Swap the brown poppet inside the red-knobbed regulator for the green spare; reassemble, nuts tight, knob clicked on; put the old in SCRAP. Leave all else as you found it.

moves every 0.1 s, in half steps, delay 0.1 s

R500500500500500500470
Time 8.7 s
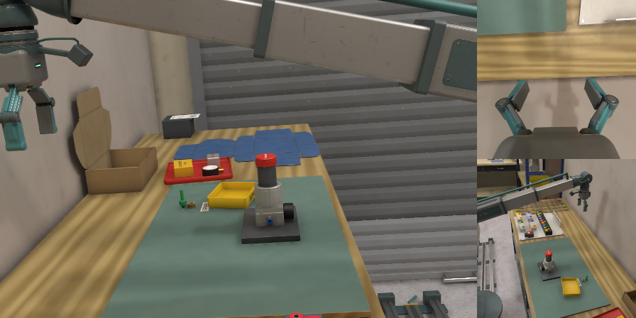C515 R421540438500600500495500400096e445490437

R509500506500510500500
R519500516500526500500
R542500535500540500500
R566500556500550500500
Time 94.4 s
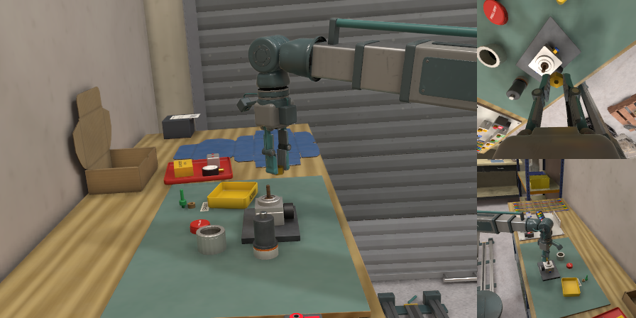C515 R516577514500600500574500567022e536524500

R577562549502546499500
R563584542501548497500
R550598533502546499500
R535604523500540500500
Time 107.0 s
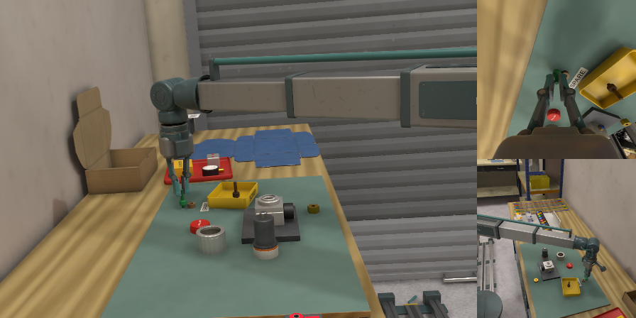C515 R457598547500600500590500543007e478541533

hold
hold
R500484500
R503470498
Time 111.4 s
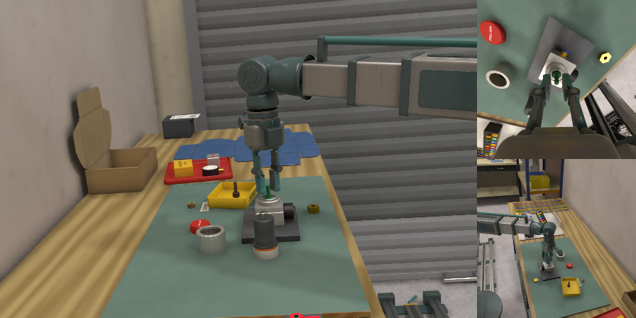C515 R508587508500600500589500546020e529532495

R500484500
R501468502500500500517
R512452509
R526444519500502500500
R547446532500506500500
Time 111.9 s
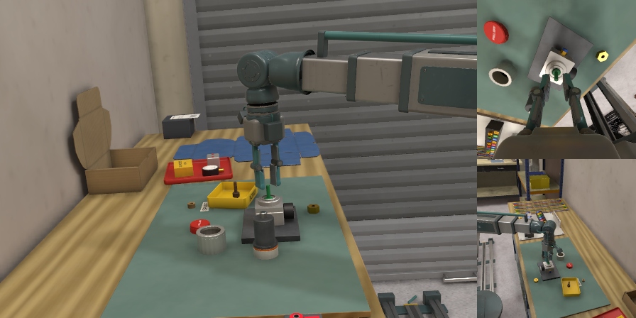C515 R508583509500600500589500546028e530528496

R566456544500510500500
R578476551500512500500
R578498551500512500500
R571520548500512500500
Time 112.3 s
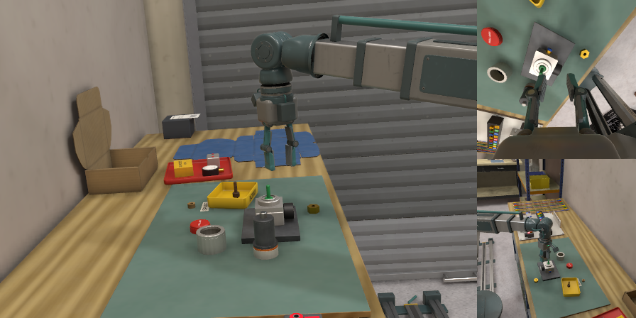C515 R517576515500600500591500542037e538522500

R564540543500510500500
R555560537500510500500
R546578530500512500500
R534592521502512499500
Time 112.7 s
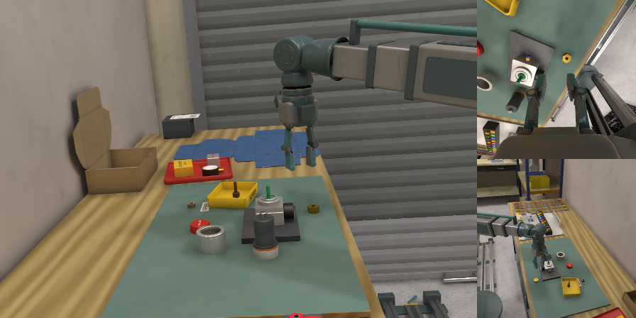C515 R529582523500600499593501536037e549529507

R524600516502512499500
R515590510502510499500
R508570505
R503542501500504500500
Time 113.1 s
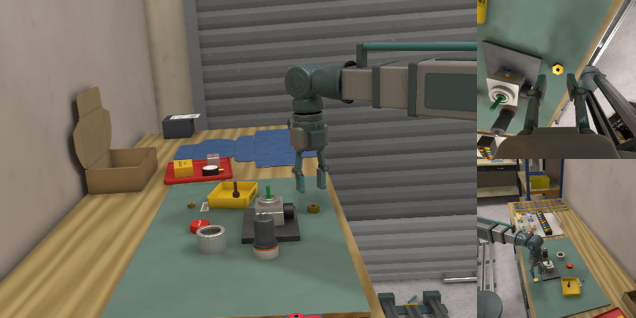C515 R533596525500600500595500530037e551539508

hold
R500508500
hold
hold
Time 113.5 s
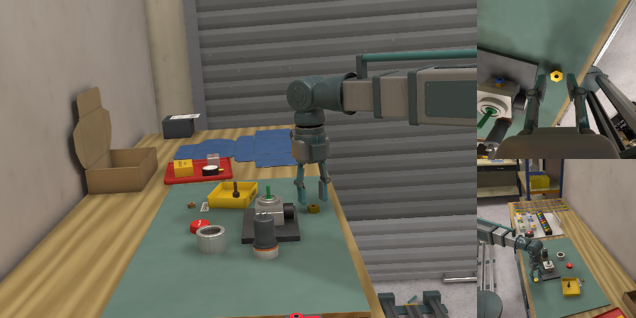C515 R533601525500600500596500529037e551543508

hold
R500510500
R500518500
R500526500500498500500
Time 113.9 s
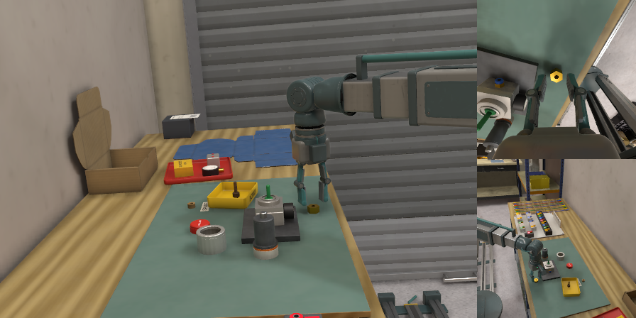C515 R533602525500600500596500529037e551544508

R500524500
R500518500
hold
hold
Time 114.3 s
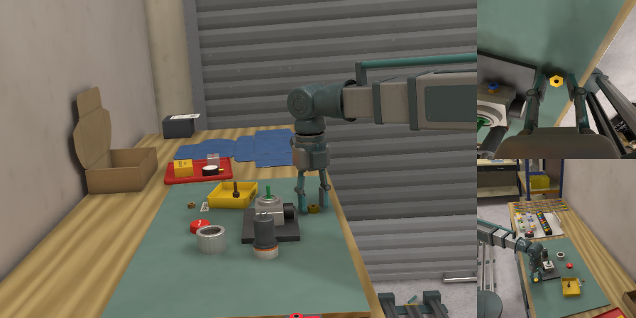C515 R533605525500600500596500530037e551547508

R500500500500500500474
hold
hold
hold
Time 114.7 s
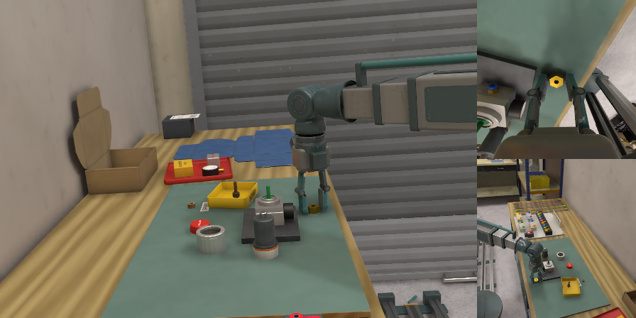C515 R533605525500600500596500530025e551547508

hold
hold
hold
hold
R500484500
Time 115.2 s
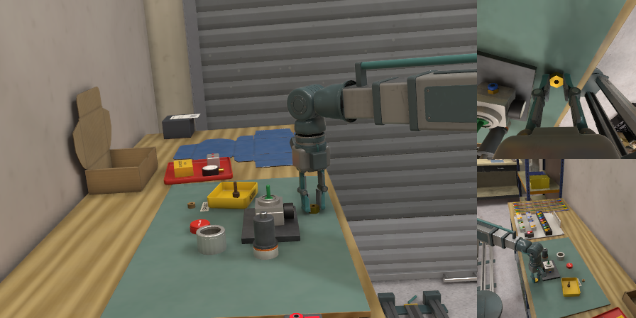C515 R533605525500600500596500530022e551547508

R499464498500498500500
R495436496500492500500
R489416493500484500500
R477404486500474500500
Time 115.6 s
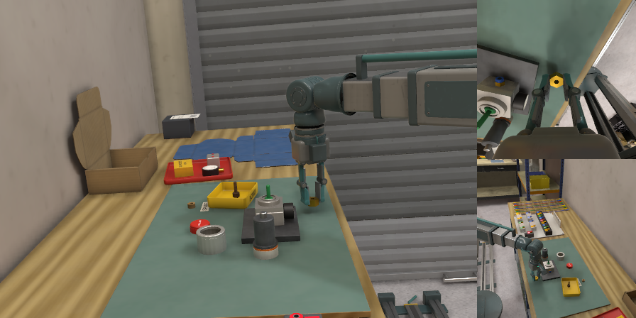C515 R533597525500600500594500533022e551540508

R465402477500464500500
R449406466500458500500
R435416458500456500500
R422432449500454500500
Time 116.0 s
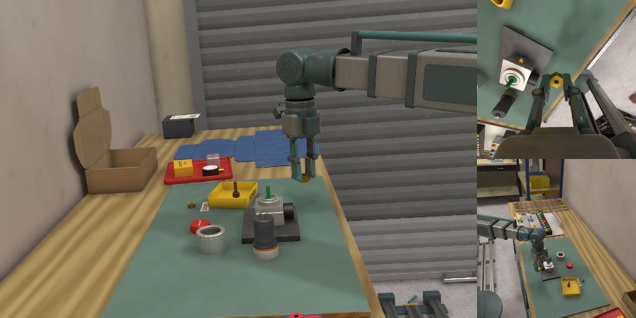C515 R527584521500600500587500549022e547531506

R417452445500456500500
R417478445500462500500
R425502450498470501500
R442522463498480501500
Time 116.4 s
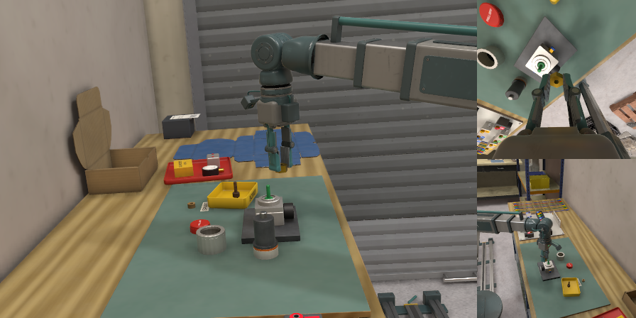C515 R514577513500600501574499568022e536523499

R465532477
R484528489
hold
hold
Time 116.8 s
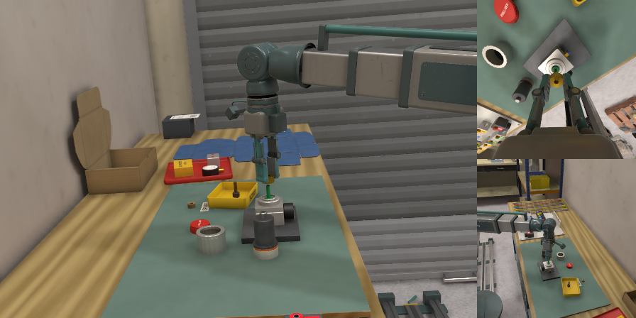C515 R508581509500600500569500572022e530527496

hold
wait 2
R499504498
R499508498
R497512499
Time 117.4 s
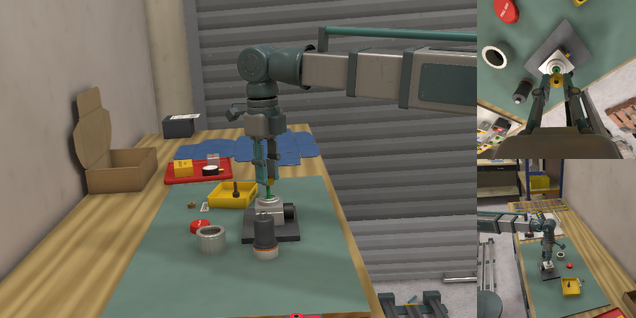C515 R508582509500600500569500572022e529527496

R500512500
R500512500
R500512500
R500514500
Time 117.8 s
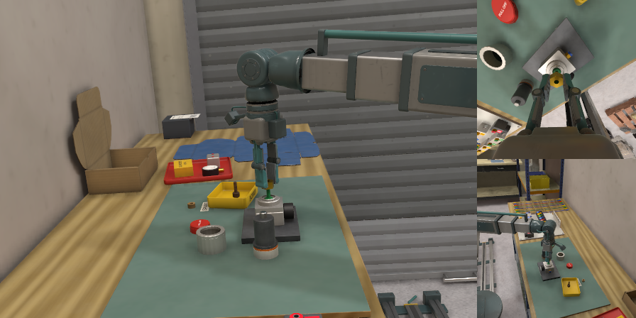C515 R508584509500600500569500572022e529529496

R500514500
R500514500
R500512500
R500512500
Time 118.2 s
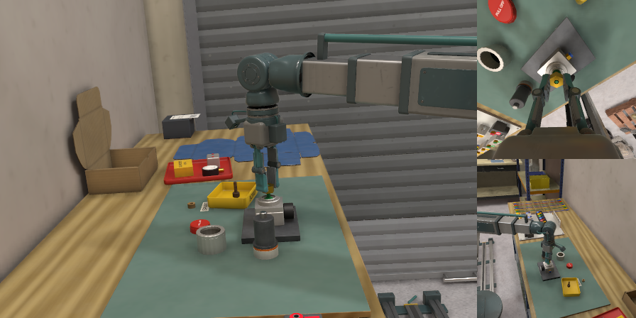C515 R508586509500600500569500572022e529530496

R500514500
R500514500
R500512500
R500508500
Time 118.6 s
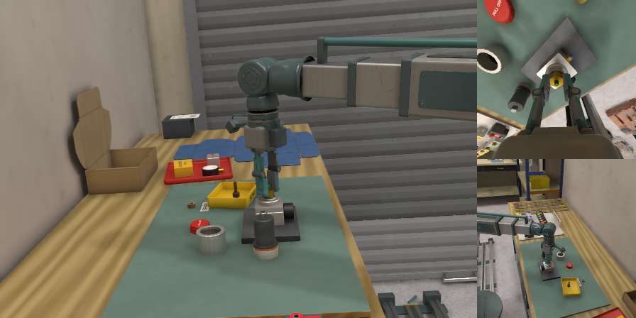C515 R508588509500600500569500572022e529533496

hold
hold
R500504500500546500500
R500504500500592500500
R500504500500632500500
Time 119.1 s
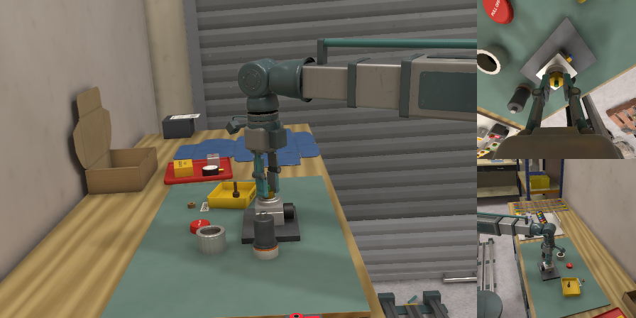C515 R508588509500600500572500570022e529533496

R500504500500648500500
R500504500500652500500
R500504500500654500500
R499502498500654500500
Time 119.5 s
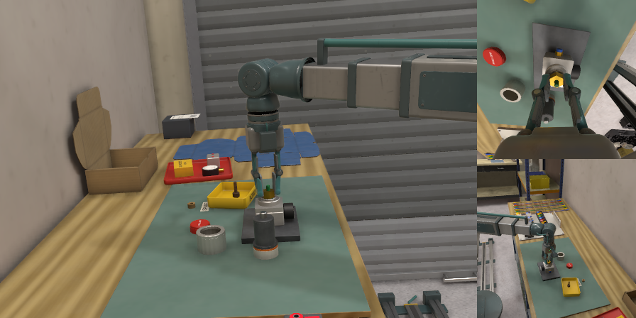C515 R508589509500600500600500493022e529533496

R499502498500656500500
R499502498500654500500
R500502500500654500500
R500502500500654500500
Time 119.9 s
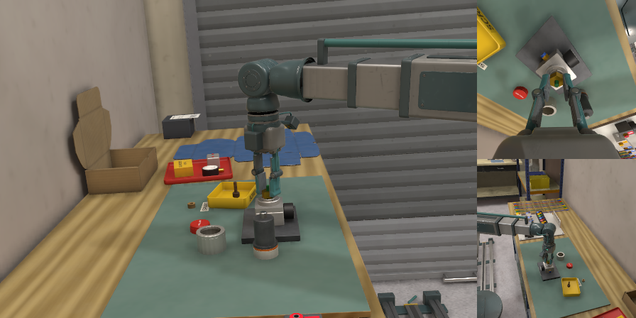C515 R508589509500600500569500428022e529533495

R498502501500656500500
R498502501500656500500
R498502501500656500500
R498502501500654500500
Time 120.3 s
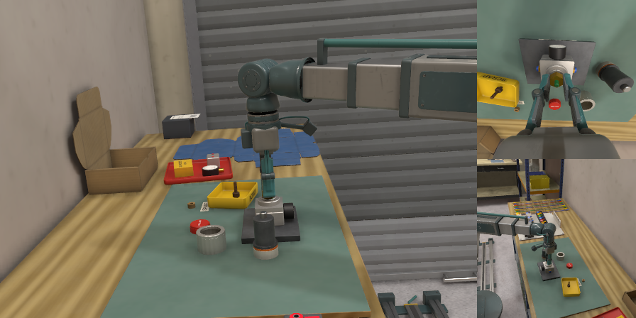C515 R508589509500600500493500400022e529533495

R498502501500654500500
R498502501500654500500
R498502501500654500500
R498502501501654502500
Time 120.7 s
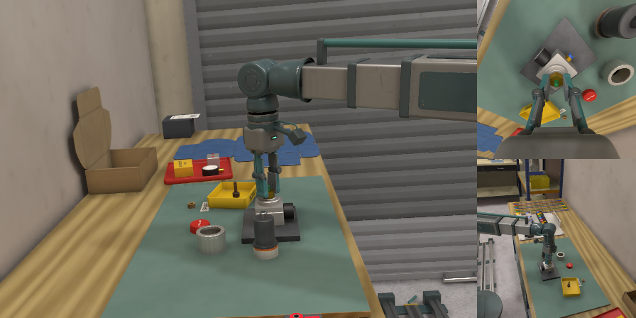C515 R508589509500600500421500438022e529533495

R498502501501654502500
R498502501501656502500
R498502501500656500500
R500502500500654500500
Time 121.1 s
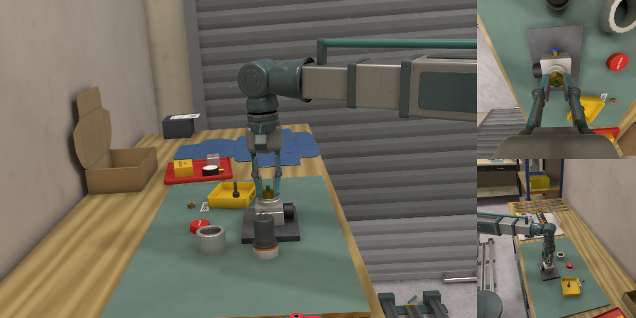C515 R508589508500600500404500527022e529533496

R500502500500654500500
R500502500500654500500
R500502500500654500500
R500502500500654500500
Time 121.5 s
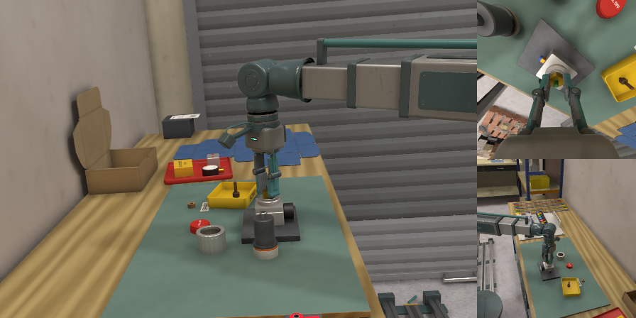C515 R508589509500600500446500584022e529533496

R500502500500648500500
R500502500500610500500
R500502500500564500510
hold
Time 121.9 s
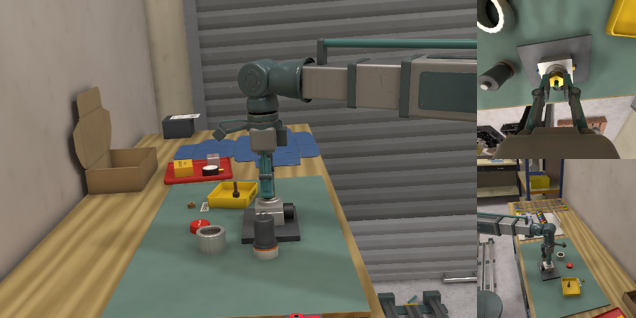C515 R508589509500600500526500596022e529533496

R500502500500510500500
R500500500
R500498500500494500500
R500498500500454500500
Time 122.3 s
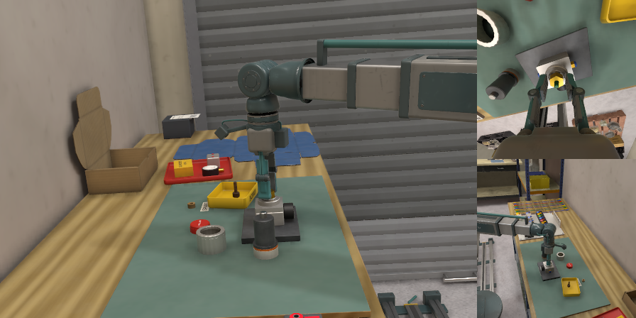C515 R508589509500600500533500594033e529533496

R500500500500408500500
R500500500500372500500
R500500500500354500500
R500500500500348500500
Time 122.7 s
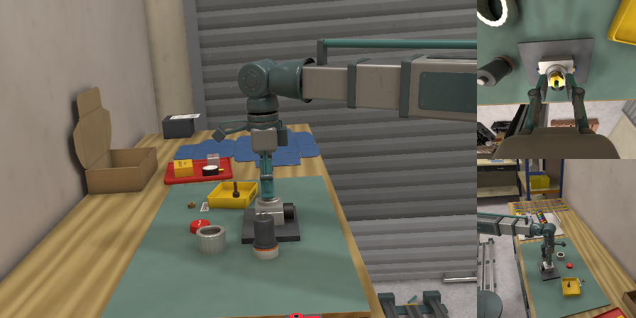C515 R508589509500600500497500600033e529533496

R500500500500348500500
R500500500500348500500
R500500500500348500500
R500500500500346500500
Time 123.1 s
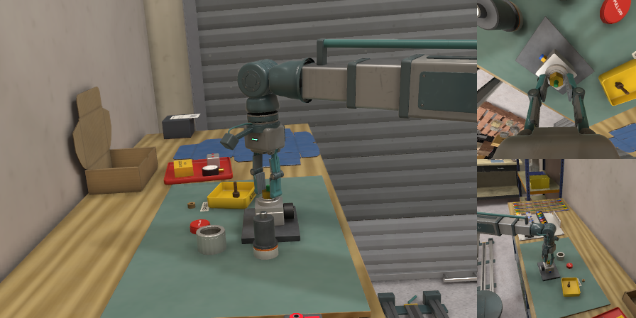C515 R508589509500600500418500557033e529533496

R500500500500346500500
R500500500500346500500
R500500500500346500500
R500500500500346500500
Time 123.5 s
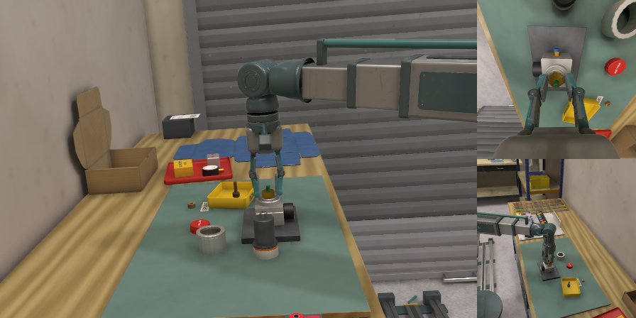C515 R508589509500600500403500477033e529533496

R500500500500346500500
R500500500500346500500
R500500500500348500500
R500500500500348500500
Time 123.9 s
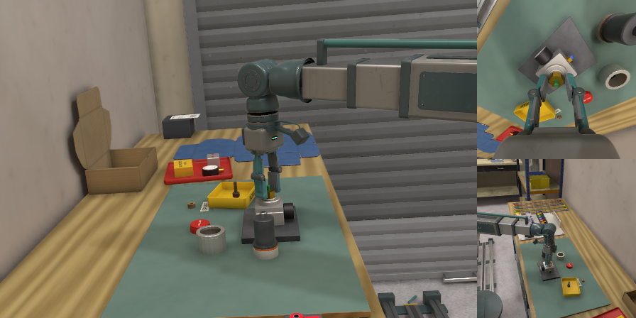C515 R508589509500600500452500412033e529533496

R500500500500348500500
R500500500500346500500
R500500500500346500500
R500500500500346500500
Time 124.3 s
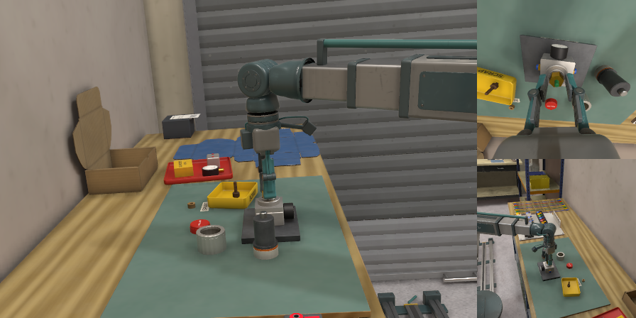C515 R508589509500600500522500403033e529533496

R500500500500346500500
R500500500500346500500
R500500500500350500500
R500500500500370500500
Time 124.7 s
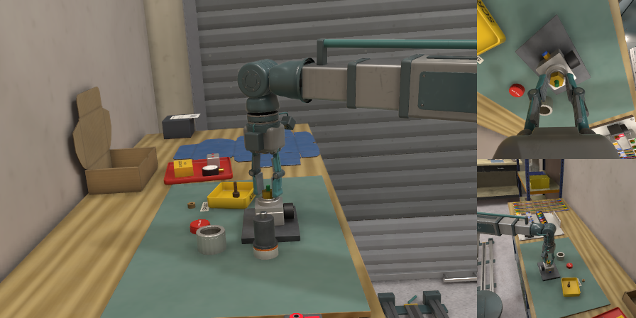C515 R508589509500600500592500461033e529533496

R500500500500394500500
R500500500500432500500
hold
hold
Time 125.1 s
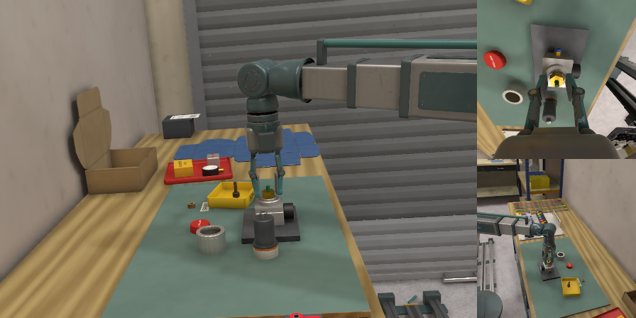C515 R508589509500600500599500513033e529533496

hold
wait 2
R500500500500500500479
hold
hold
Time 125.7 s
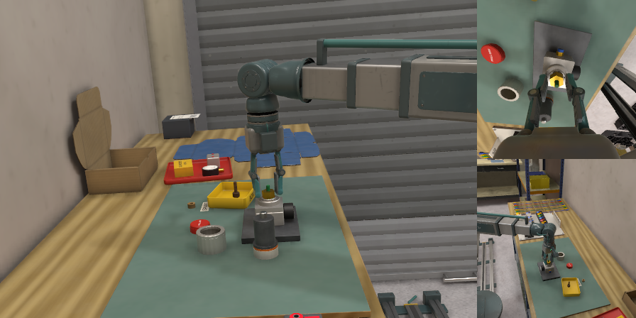C515 R508589509500600500598500518032e529533496

hold
hold
hold
R500500500500524500500
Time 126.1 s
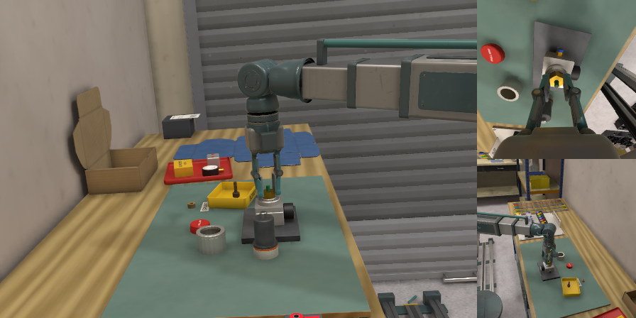C515 R508589509500600500598500518023e529533496

R500500500500570500500
R500500500500612500500
R500500500500638500500
R500500500500648500500
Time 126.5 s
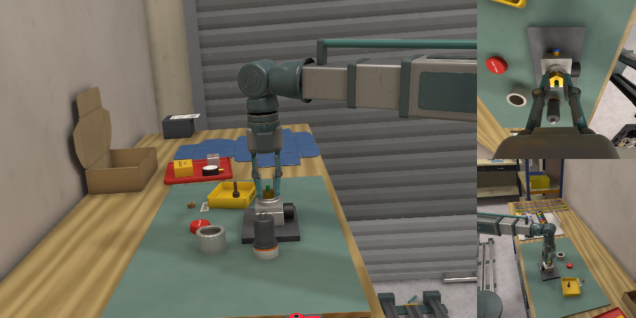C515 R508589509500600500598500481022e529533496

R500500500500652500500
R500500500500654500500
R500500500500654500500
R500500500500654500500
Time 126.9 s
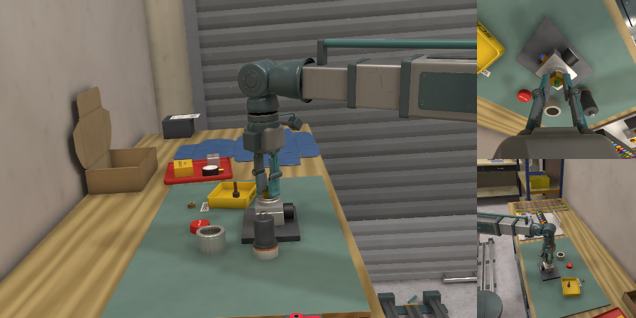C515 R508589509500600500561500421022e529533496

R500500500500652500500
R500500500500652500500
R500500500500654500500
R500500500500654500500
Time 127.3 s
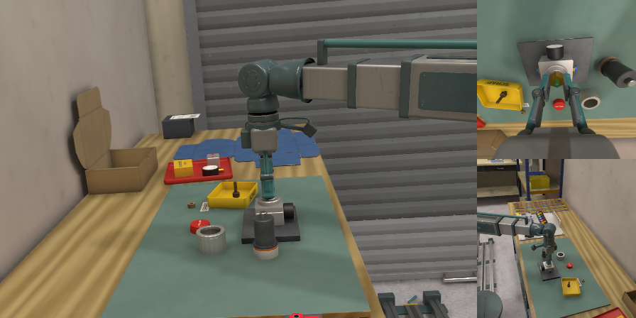C515 R508589509500600500483500401022e529533496

R500500500500654500500
R500500500500654500500
R500500500500654500500
R500500500500654500500
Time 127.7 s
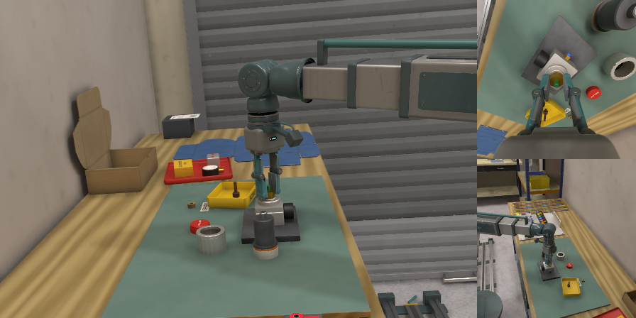C515 R508589509500600500410500456022e530533495

R500500500500654500500
R500500500500654500500
R500500500500654500500
R500500500500652500500
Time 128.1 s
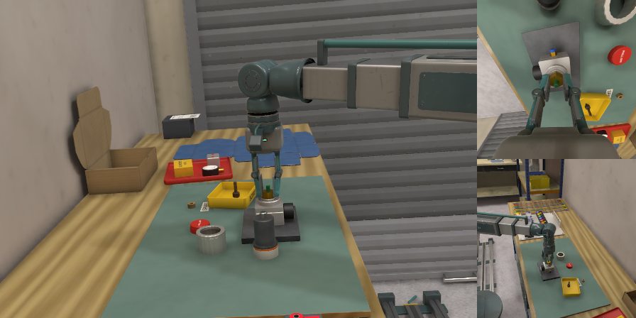C515 R508589509500600500407500537022e529533495

R500500500500652500500
R500500500500654500500
R500500500500654500500
R500500500500642500500
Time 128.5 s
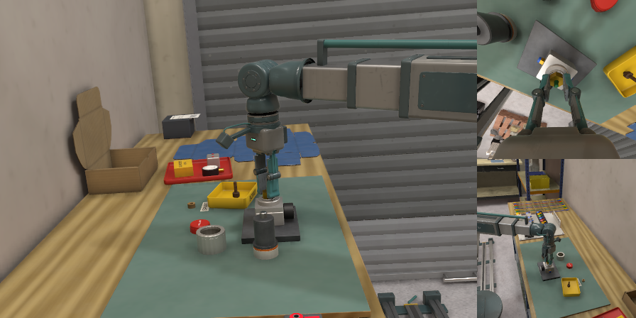C515 R508589509500600500456500590022e529533495

R500500500500620500500
R500500500500588500510
R500500500500552500500
hold
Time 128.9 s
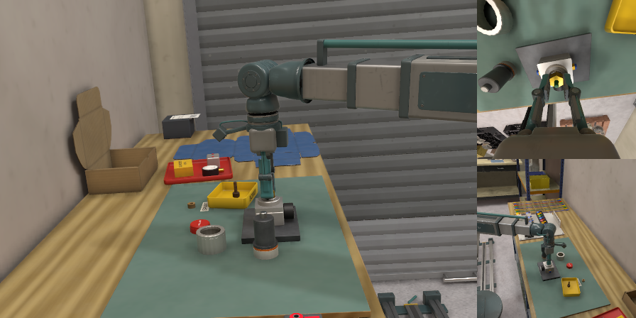C515 R508589509500600500527500596024e529533495

hold
R500500500500476500500
R500500500500430500500
R500500500500388500500
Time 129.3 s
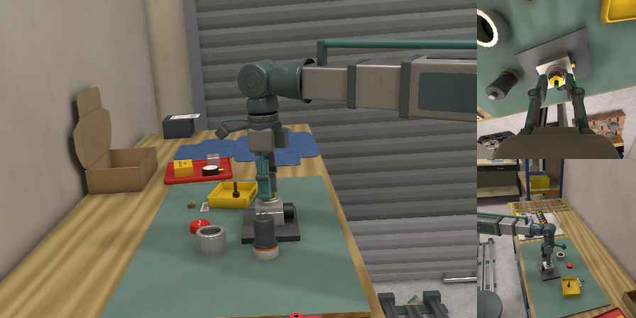C515 R508589509500600500528500596033e529533495

R500500500500362500500
R500500500500352500500
R500500500500348500500
R500500500500346500500
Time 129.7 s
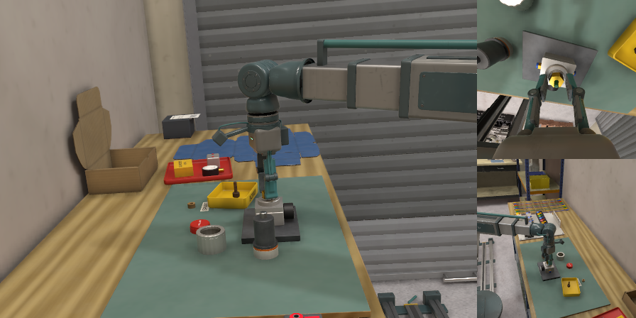C515 R508589509500600500467500594033e529533495

R500500500500346500500
R500500500500346500500
R500500500500348500500
R500500500500348500500
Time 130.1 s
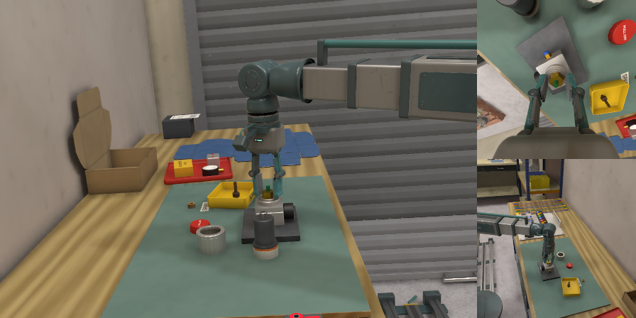C515 R508589509500600500404500529033e530533495

R500500500500346500500
R500500500500346500500
R500500500500346500500
R500500500500346500500
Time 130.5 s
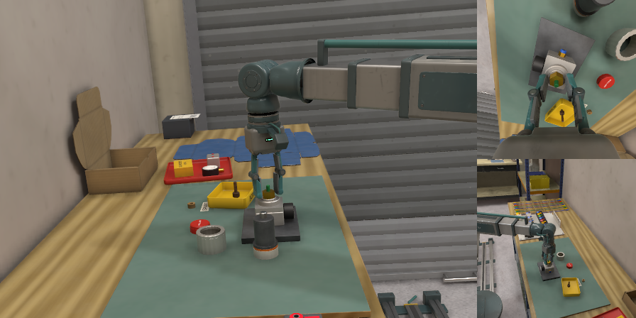C515 R508589509500600500414500448033e530533496

R500500500500346500500
R500500500500348500500
R500500500502348499500
R500500500502348499500
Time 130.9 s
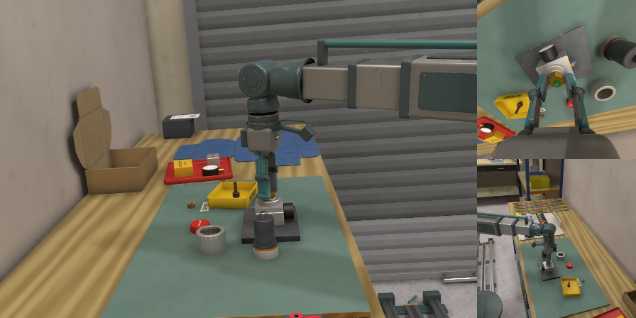C515 R508589509500600500481500402033e530533496

R500500500500346500500
R500500500500346500500
R500500500500346500500
R500500500500346500500
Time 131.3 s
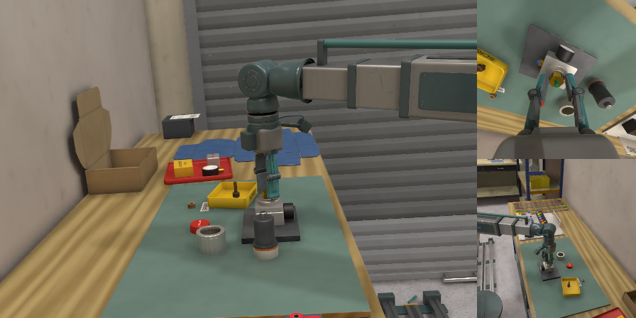C515 R508589509500600500560500420033e529533496

R500500500500346500500
R500500500500358500500
R500500500500380500500
R500500500500414500500
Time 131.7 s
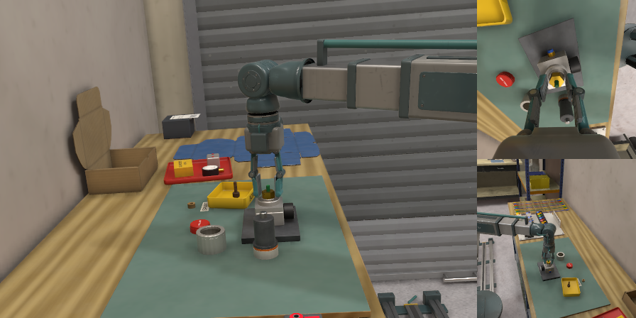C515 R508589509500600500598500480033e529533496

R500500500500450500500
hold
hold
hold
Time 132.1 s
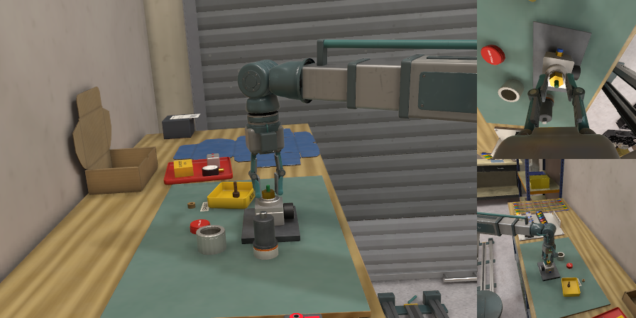C515 R508589509500600500598500517033e529533496

hold
R500500500500500500479
hold
hold
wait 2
